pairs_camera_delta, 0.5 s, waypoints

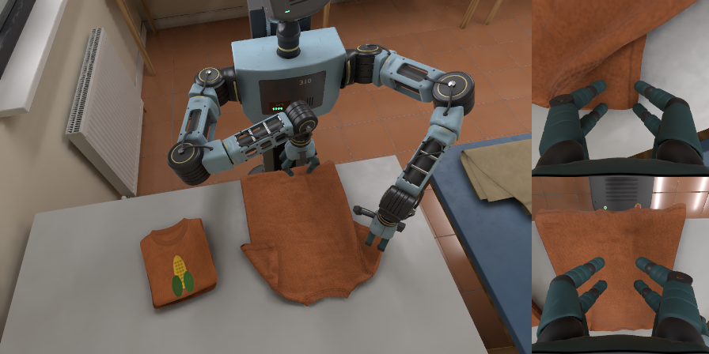R 104 -32 987, 6 53 84, 99 -16 2, 40, tips 19 -28 131, 19 28 131, -19 28 131, -19 -28 131. L 335 179 958, 6 53 85, 43 -78 45, 36, tips 18 26 131, 19 -26 131, -19 -26 131, -19 26 131. Base. Camera 1753, -6 -53 -84

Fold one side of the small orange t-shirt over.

R: position x=+0 y=+0 z=+0 grip=-1 index index_x=+0 index_y=+0 index_z=+0 middle middle_x=+0 middle_y=+0 middle_z=+0 ring ring_x=+0 ring_y=+1 ring_z=+0 | L: position x=+0 y=+7 z=+11 rotation rx=-0.1 ry=+0.0 rz=+0.1 grip=+1 thumb thumb_x=+0 thumb_y=+1 thumb_z=+0 index index_x=+0 index_y=+0 index_z=+0 middle middle_x=+0 middle_y=+0 middle_z=+0 ring ring_x=+0 ring_y=+0 ring_z=+0 | base forward=+0 left=+0 turn_left=+0.0
